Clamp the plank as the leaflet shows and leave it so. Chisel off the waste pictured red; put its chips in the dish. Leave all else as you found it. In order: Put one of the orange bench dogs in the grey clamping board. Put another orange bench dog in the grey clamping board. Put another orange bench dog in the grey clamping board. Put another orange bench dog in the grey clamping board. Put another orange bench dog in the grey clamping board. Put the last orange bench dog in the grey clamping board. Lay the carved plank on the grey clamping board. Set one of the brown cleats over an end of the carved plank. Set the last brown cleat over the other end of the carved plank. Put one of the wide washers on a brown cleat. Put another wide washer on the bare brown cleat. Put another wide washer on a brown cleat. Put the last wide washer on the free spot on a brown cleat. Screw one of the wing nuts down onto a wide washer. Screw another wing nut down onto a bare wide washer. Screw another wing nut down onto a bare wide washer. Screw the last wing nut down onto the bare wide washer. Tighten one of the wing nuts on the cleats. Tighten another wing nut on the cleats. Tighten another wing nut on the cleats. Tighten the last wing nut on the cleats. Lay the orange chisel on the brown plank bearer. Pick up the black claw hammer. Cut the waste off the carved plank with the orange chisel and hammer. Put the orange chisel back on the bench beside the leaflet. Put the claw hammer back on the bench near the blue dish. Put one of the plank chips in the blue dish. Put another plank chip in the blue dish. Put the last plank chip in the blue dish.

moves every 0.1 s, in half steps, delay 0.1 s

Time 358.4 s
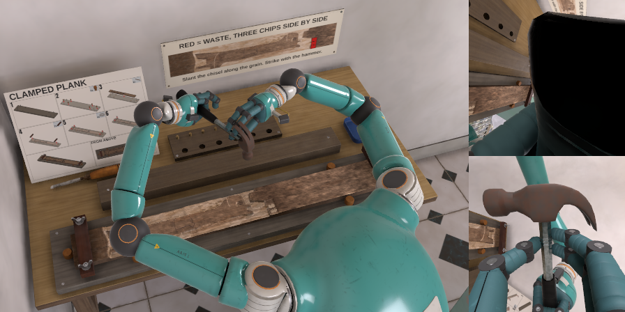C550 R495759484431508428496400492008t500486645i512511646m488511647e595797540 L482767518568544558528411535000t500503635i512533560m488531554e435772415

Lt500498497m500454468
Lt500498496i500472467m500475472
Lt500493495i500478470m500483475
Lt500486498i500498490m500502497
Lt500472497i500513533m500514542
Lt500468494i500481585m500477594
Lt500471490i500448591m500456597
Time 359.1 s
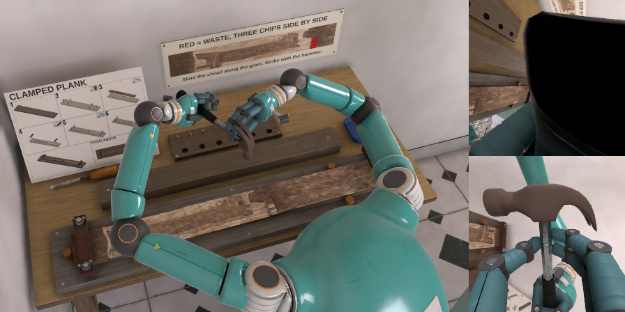C550 R495759484431508428496400492008t500486645i512511646m488511647e595797540 L482767518568544558528411535000t500493637i512542571m488541563e435772415

Li500449576m500440587
Lt500480488i500440565m500447564
L501500498t500482489i500437561m500438556
Lt500490494i500436552m500439548
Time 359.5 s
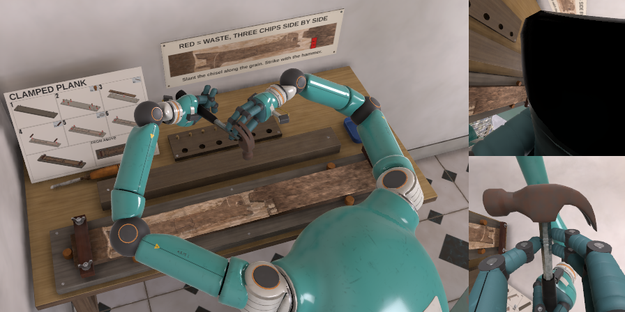C550 R495759484431508428496400492008t500486645i512511646m488511647e595797540 L482768518568544559528411535000t500489639i512558604m488559601e435772415

L501500498500500500500t500506500i500433527m500433531
Lt500513501i500428510m500429519
L500500500t500512500i500430520m500428525
Lt500517504i500437533m500438538
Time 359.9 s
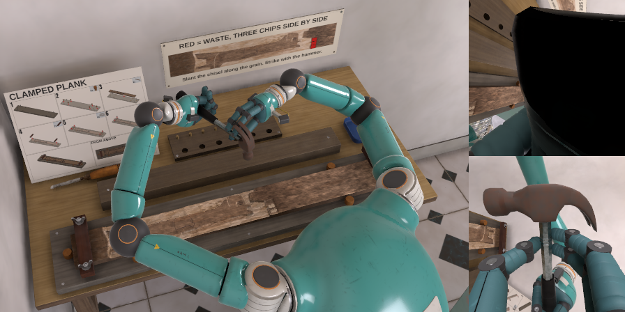C550 R495759484431508428496400492008t500486645i512511646m488511647e595797540 L482768517568544559528411535000t500480631i512542577m488544576e435772415

Lt500519506i500451539m500446540
Lt500521509i500456541m500456539
Lt500523511i500458536m500459536
R505496496 L498494503t500524512i500458537m500460535
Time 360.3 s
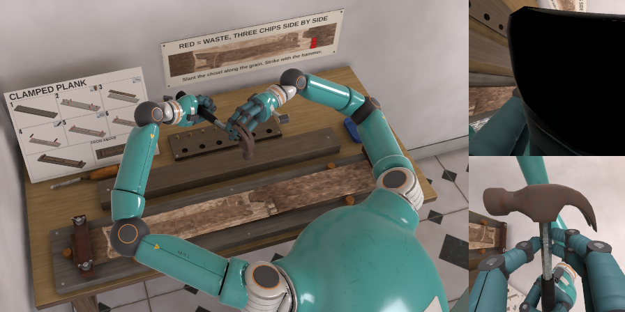C550 R495759484431508428496400492008t500486645i512511646m488511647e595797540 L482768518568544559528411535000t500479627i512528579m488528578e435772415

R510498492e509492501 L495486511i500458536m500460536
R513498487e513492502 L488482518i500458537m500460535
R516500484e512494501 L479488524i500458536m500460536
R518498484e512496501 L471494529t500523510i500458537m500461535
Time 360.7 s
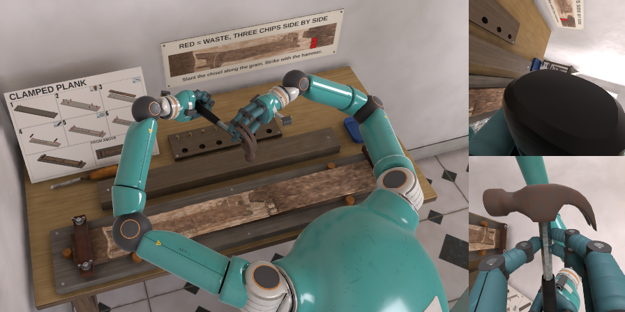C550 R497759482431508428496400492008t500486645i512511646m488511647e597796541 L479765521568544558528411535000t500480628i512528579m488528579e436771419

R518498484e512496501 L468496534i500458536m500461536
R515500486e512496501 L468498534i500456538m500461535
R513500487 L468498529t500519508i500456536m500457537
R517504507502496497500 L474500516t500517508i500458537m500456536
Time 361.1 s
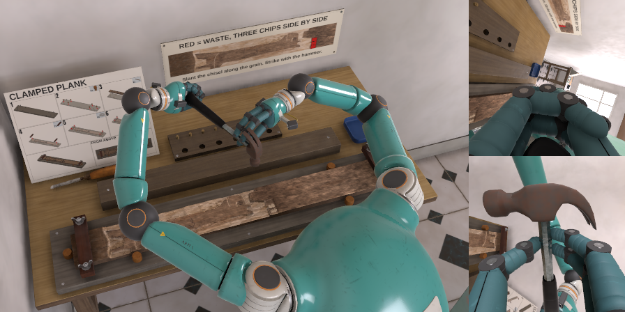C550 R501760479431508428496400492008t500486645i512511646m488511647e600795541 L472764528568544558528410534000t500479626i512528579m488528579e440770426

R526510530507494493500 L479500498t500522511i500459536m500459536
R536518554513490487500 L478498485t500520509i500459537m500461535
R550526573518486484500 L473500479i500459536m500461536
R558530583522484481500e533484501 L469500474i500459537m500461535
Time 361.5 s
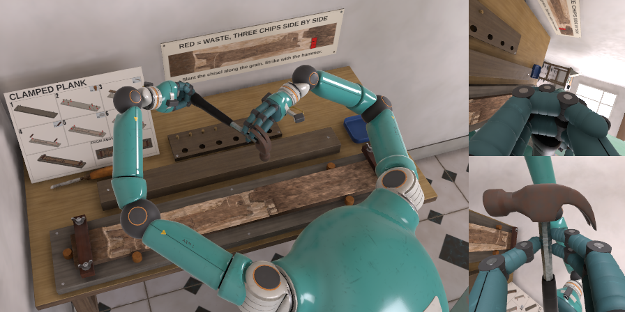C550 R508764489437521425489402482008t500486645i512511646m488511647e605796541 L467764526568544559528410534000t500479625i512528579m488528579e439770425

R560532586524484482500 L464500471t500521511i500459536m500461536
R560530586524484482500 L461502464t500524513i500459537m500462535
R558532585524484482500 L462502460t500519510i500459536m500462536
R558532585527484482500e510470500 L467504456496500502500i500459537m500462535
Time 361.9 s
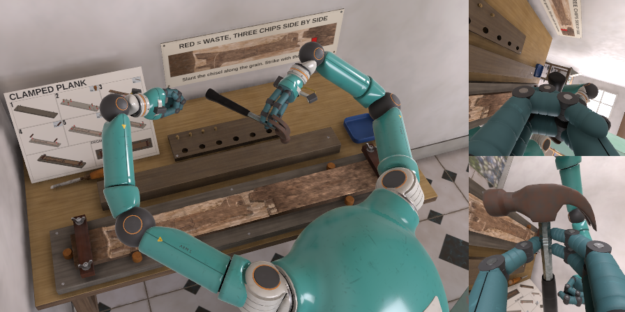C550 R521772508450541424480409464008t500486645i512511646m488511647e609792541 L459764519568544559528410534000t500479626i512528579m488528579e436772419

R559532584527484482500 L471506454493500507500t500522511i500459536m500462536
R561532585527484485500 L475506452492500509500t500519510i500459537m500462535e490486464
R561534585527484485500 L479506452490500510500t500523512i500459536m500462536
R559532584527486485500 L483508450490500510500i500459537m500462535
